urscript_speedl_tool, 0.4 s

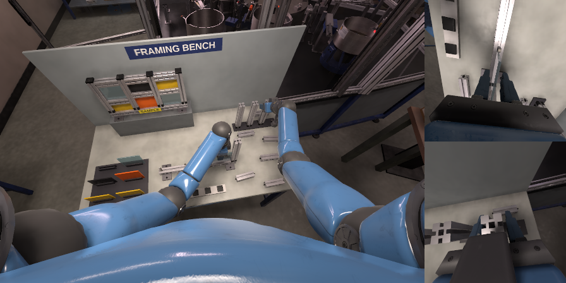R 304 754 673, -13 71 70, 98 1 17, 44. L 38 795 381, 0 100 0, -16 0 99, 26. Base. Camera 909, 0 86 50, 100 0 0

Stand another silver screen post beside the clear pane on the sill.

speedl(in_tool([0.000, 0.000, 0.000, 0.00, 0.00, 0.00]), a=5) # right
rq_move(189) # right
speedl(in_tool([0.092, -0.003, -0.109, 0.00, 0.00, 0.00]), a=5) # left
rq_move(169) # left
set_base([0.000, 0.000, 0.000])
